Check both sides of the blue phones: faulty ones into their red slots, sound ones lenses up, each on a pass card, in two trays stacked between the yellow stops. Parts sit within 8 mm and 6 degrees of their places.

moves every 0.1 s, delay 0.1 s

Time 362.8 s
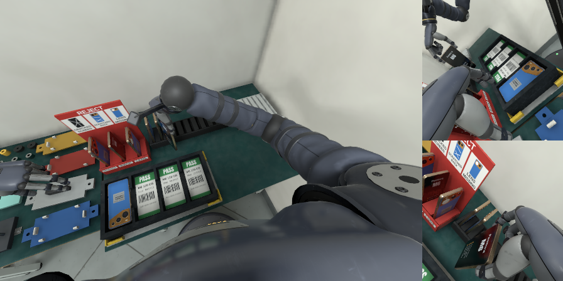C559 R457609328497600499426498567049t515504625i516591626m506545562r490543556l478542551e547599319 L381616277517598506403517482090t515506624i524400625m506401625r490460566l478461560e364552200

R477500472502469499500
R478499472502469499500
R478499472502470499500
R478500474502471499500
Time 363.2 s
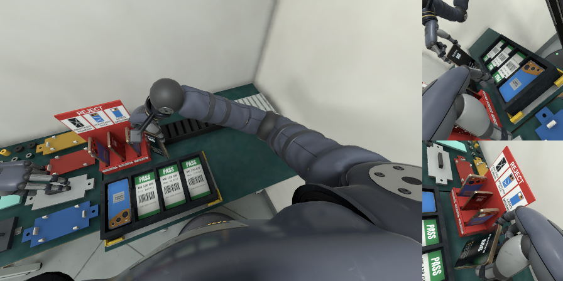C559 R447609316499600502404498528049t515504625i516591626m506545562r490543556l478542551e542597321 L381616277516598506403517482090t515506624i524400625m506401625r490460566l478461560e364552200

R479500474502471500500
R479500474501471500500
R479502474501472499500
R480503476502476499500
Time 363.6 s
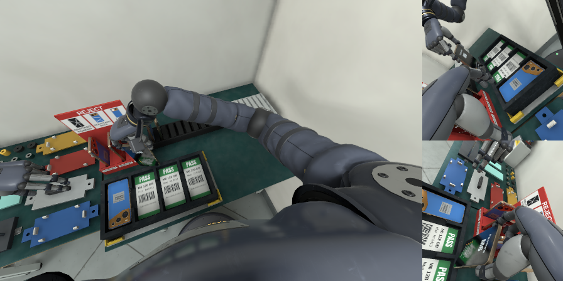C559 R438609305499600504401499485049t515504625i516591626m506545562r490543556l478542551e533593321 L381616277516598506403517482090t515506624i524400625m506401625r490460566l478461560e364552200

R483504478502481500500
R488502485501488500500
R494502492500494500500
R498501497
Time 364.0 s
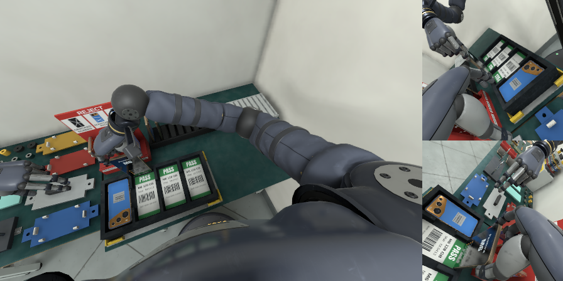C559 R432610299499600505406501466049t515504625i516591626m506545562r490543556l478542551e528592320 L381616277517598506403517482090t515506624i524400625m506401625r490460566l478461560e364552200

hold
hold
hold
R500506501501501500500
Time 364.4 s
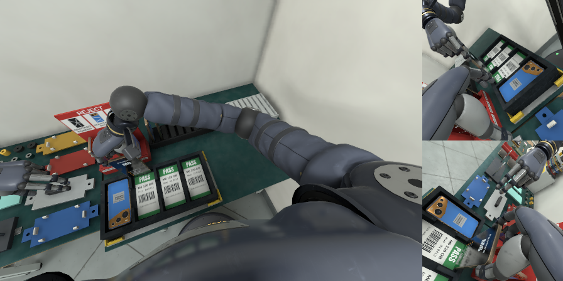C559 R432611298498600505406500466049t515504625i516591626m506545562r490543556l478542551e527592319 L381616277516598506403517482090t515506624i524400625m506401625r490460566l478461560e364552200

R499512503502502499500
R499517503t502523499
R499517502
R501512500
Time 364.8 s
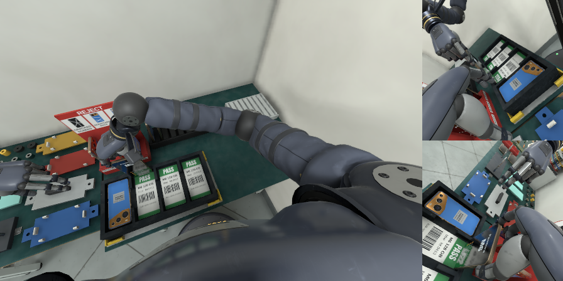C559 R432617299499600507405502467049t515504625i516591626m506545562r490543556l478542551e528595318 L381616277517598506403517482090t515506624i524400625m506401625r490460566l478461560e364552200

R502505496
R506502486
R509503475
R512508467
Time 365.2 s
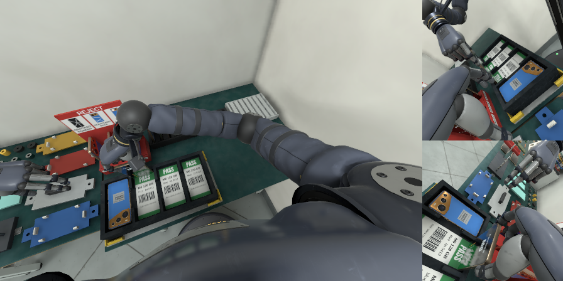C559 R434619294499600507405501467049t516504625i516591626m506545562r490543556l478542551e529597317 L381616277516598506403517482090t515506624i524400625m506401625r490460566l478461560e364552200

R513512464
R513518465
R512523467
R511527471
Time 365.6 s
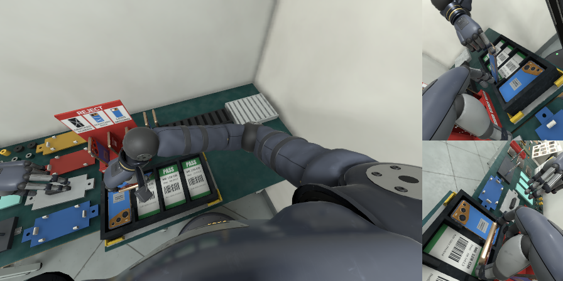C559 R439626279499600507405501468049t515504625i515591626m506545562r490543556l478542551e532604312 L381616277517598506403517482090t515506624i524400625m506401625r490460566l478461560e364552200

R509529476
R506529483
R504527489
R503525493
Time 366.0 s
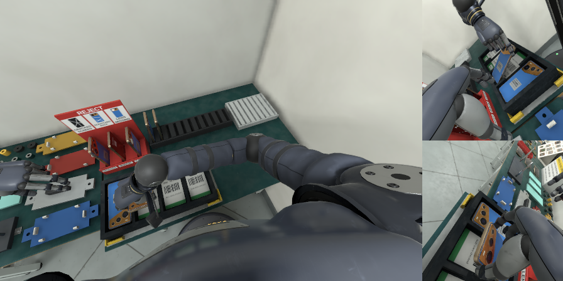C559 R442638271499600507405501468049t515504625i515591626m506545562r490543556l478542551e535610307 L381616277516598506403517482090t515506624i524400625m506401625r490460566l478461560e364552200

R502522495
R501517497
R501513499t501517499i500483500
Rt500506500i500494500
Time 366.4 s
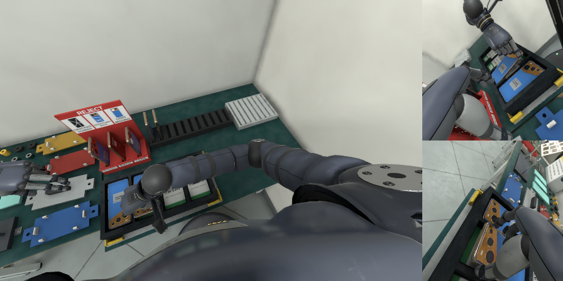C559 R443646269499600507405501467049t515504625i515591626m506545562r490543556l478542551e538613305 L381616277516598506403517482090t515506624i524400625m506401625r490460566l478461560e364552200

R500502500t500499500i500501500
Rt500498500i500502500
Rt500497500i500503500
Rt500496500i500504500
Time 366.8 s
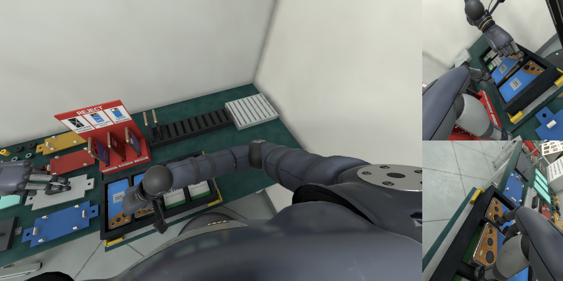C559 R443646269499600507405502467053t515501624i515593625m506545562r490543556l478542551e538613304 L381616277517598506403517482090t515506624i524400625m506401625r490460566l478461560e364552200

Rm500499502r500499501l500499501
Rm500499505r500499502l501498504
Rt500499500m500499506r500498506l500499503
R500499500t500499500m500500506r500499504l501498505
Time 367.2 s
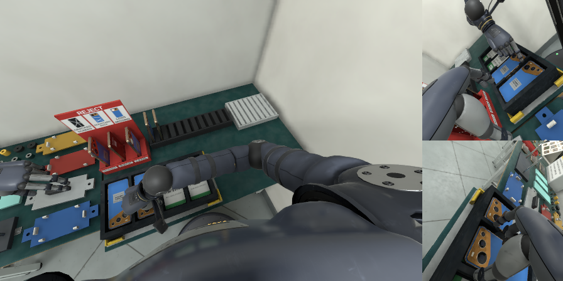C559 R443646269499600507405502467058t515497624i515597625m506544567r490542558l478541554e538613304 L381616277516598506403517482090t515506624i524400625m506401625r490460566l478461560e364552200

R500496500m500500506r500498506l500500503
R501492501500501500500t500497500i500503500m500500505r500499505l500500503
R501484507500504500500l500500502
R501478516499509500500m500500502
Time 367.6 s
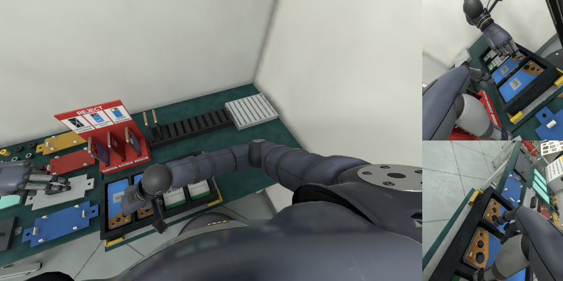C559 R443643271499600507405501470062t515495624i515599625m506544573r490540565l478540557e537612305 L381616277517598506403517482090t515506624i524400625m506401625r490460566l478461560e364552200

R502474532499517501500r500500501
R504474546498525501500r500500501l501500501e509493510
R504475553498529501500
R504477556498530502500
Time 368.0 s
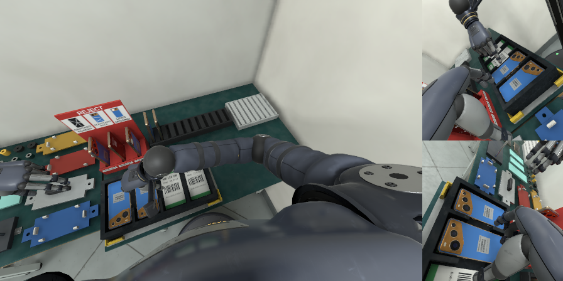C559 R444632288500600504400500502063t515494624i515600625m506544574r490540566l479540559e540610309 L381616277517598506403517482090t515506624i524400625m506401625r490460566l478461560e364552200

R504478556498531502500l500499501
R504479556498531501500
R503480556498530501500
R502482555498530501500
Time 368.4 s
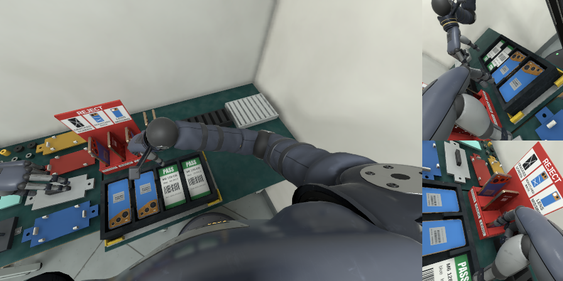C559 R445623312498600500411499546063t515494624i515600625m506544574r490540566l478539560e541607311 L381616277516598506403517482090t515506624i524400625m506401625r490460566l478461560e364552200

R500487555499530501500
R496492555499530501500
R493498557499530501500
R491502557499529502500e479487505
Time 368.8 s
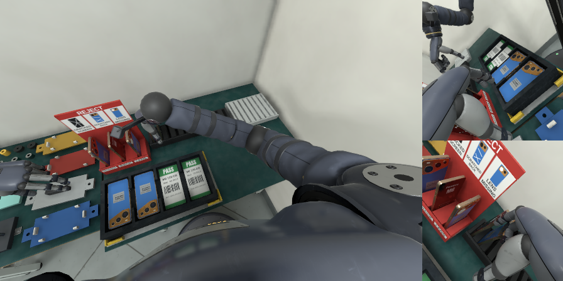C559 R444619336497600498440499580063t515494624i515600625m506544574r490540566l478539560e534604313 L381616277516598506403517482090t515506624i524400625m506401625r490460566l478461560e364552200

R492504551499524501500
R493503543499517501500
R495502528500509501500
R497501515501504500500
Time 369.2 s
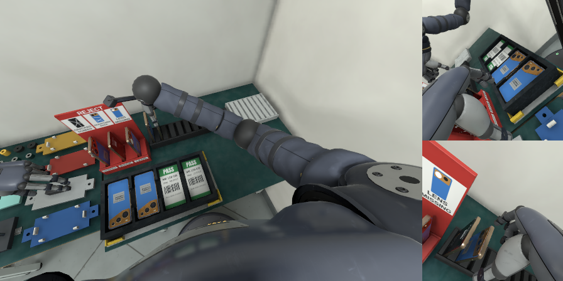C559 R441620354494600497464501593063t515494624i515600625m506544574r490540566l478539560e527599315 L381616277516598506403517482090t515506624i524400625m506401625r490460566l478461560e364552200

R499500506
hold
hold
hold
R500505500500500501500
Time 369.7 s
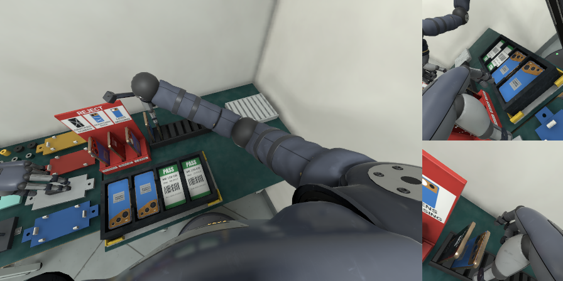C559 R440620356495600498465500594063t515494624i515600625m506544574r490540566l478539560e526598315 L381616277516598506403517482090t515506624i524400625m506401625r490460566l478461560e364552200

R499510501
R499517501
R499521500500501500500t500505500i500495500
R500520499i500494500
